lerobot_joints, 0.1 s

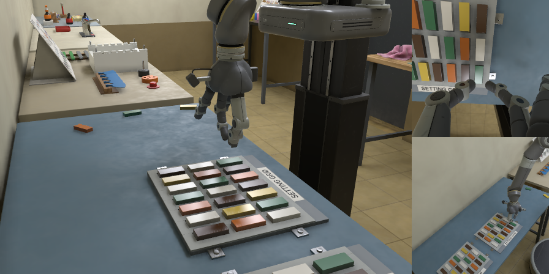R joints -29 41 2 120 -10 22 126, 444 229 85, 0 0 -100, -12 -99 0, 20, tips 0 -23 176, 30 125 157, 0 21 178, -30 125 157. Torso joints 916. Base. Camera 900 965 419, -44 -82 -37, -88 47 0
{"j1.pos": -28.8, "j2.pos": 40.7, "j3.pos": 2.2, "j4.pos": 120.3, "j5.pos": -10.0, "j6.pos": 22.3, "j7.pos": 126.0, "grip.pos": 13, "thumb_x.pos": 0.0, "thumb_y.pos": -22.8, "thumb_z.pos": 175.6, "index_x.pos": 30.3, "index_y.pos": 124.9, "index_z.pos": 156.8, "middle_x.pos": 0.0, "middle_y.pos": 20.9, "middle_z.pos": 177.9, "ring_x.pos": -30.3, "ring_y.pos": 124.9, "ring_z.pos": 156.9, "t1.pos": 916.4, "forward.pos": 0.0, "left.pos": 0.0, "turn_left.pos": 0.0}

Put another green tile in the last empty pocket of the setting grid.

{"j1.pos": -28.9, "j2.pos": 40.1, "j3.pos": 2.2, "j4.pos": 120.2, "j5.pos": -10.0, "j6.pos": 23.0, "j7.pos": 125.8, "grip.pos": 14, "thumb_x.pos": 0.0, "thumb_y.pos": -25.4, "thumb_z.pos": 175.6, "index_x.pos": 30.3, "index_y.pos": 124.6, "index_z.pos": 157.0, "middle_x.pos": 0.0, "middle_y.pos": 23.4, "middle_z.pos": 177.8, "ring_x.pos": -30.3, "ring_y.pos": 124.5, "ring_z.pos": 157.1, "t1.pos": 916.6, "forward.pos": 0.1, "left.pos": 0.0, "turn_left.pos": 0.0}
